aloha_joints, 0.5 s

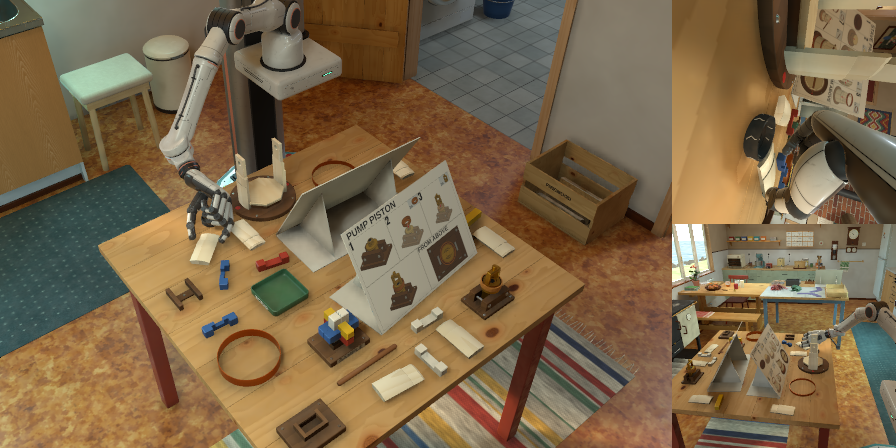R joints 64 65 67 -74 -60 1, 593 -660 35, 59 -62 -52, 72 69 0, 42, tips 21 23 176, 21 110 178, 9 61 105, -14 57 93, -30 56 84. Torso joints 535. Base. Camera 2007 -1307 1464, -58 46 -68, 62 78 0
[1.117, 1.136, 1.169, -1.286, -1.046, 0.017, 0.31, 0.021, 0.023, 0.176, 0.021, 0.110, 0.178, 0.009, 0.061, 0.105, -0.014, 0.057, 0.093, -0.030, 0.056, 0.084, 0.535, 0.000, 0.000, 0.000]

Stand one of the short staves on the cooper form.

[1.121, 1.152, 1.152, -1.293, -1.058, 0.026, 0.31, 0.021, 0.022, 0.176, 0.021, 0.111, 0.178, 0.009, 0.061, 0.106, -0.014, 0.057, 0.093, -0.030, 0.056, 0.084, 0.535, 0.000, 0.000, 0.000]
